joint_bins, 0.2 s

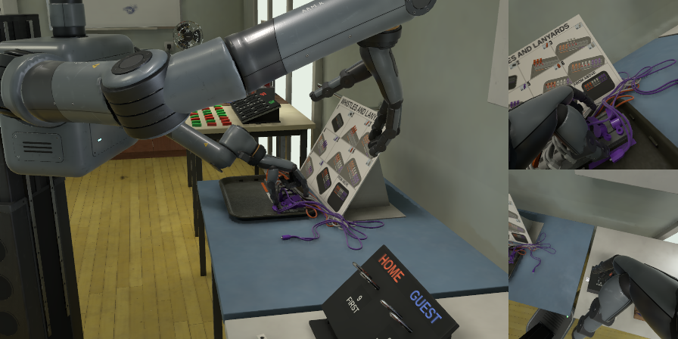R joints 79 49 -44 57 -88 107 -152, 589 -137 385, -62 24 -75, 78 15 -61, 96, tips 17 -13 122, 29 106 123, 6 107 125, -18 107 121. L joints -37 61 -5 119 -3 -28 77, 435 425 38, 28 -8 -96, -91 -33 -24, 46, tips 17 -4 124, 27 -89 125, 6 -44 75, -13 -40 66. Torso joints 658. Base. Camera 597 -975 558, -18 94 -30, 98 18 -1

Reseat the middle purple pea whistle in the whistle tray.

128 128 128 128 128 128 128 255 128 128 128 128 128 128 128 128 128 128 128 128 128 128 128 128 128 128 128 133 128 128 128 128 128 128 128 128 128 128 128 128 128 128 128 128
